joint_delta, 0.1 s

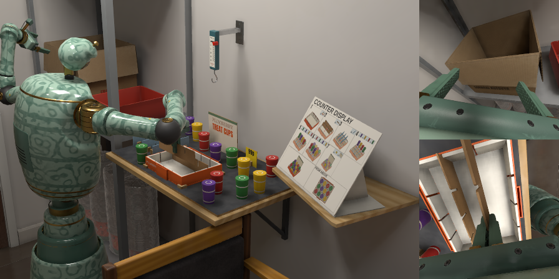R joints 96 64 -83 125 -128 117 -72, 402 -279 113, 0 -2 -100, -100 -6 0, 3. L joints 144 119 -52 115 131 -132 19, 185 631 423, 82 41 -41, 16 -83 -53, 110. Torso joints 305. Base. Camera -747 -2234 1033, 52 77 -36, 83 -56 -1

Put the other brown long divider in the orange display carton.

R498500500501499497501497 L500500500500499500500500
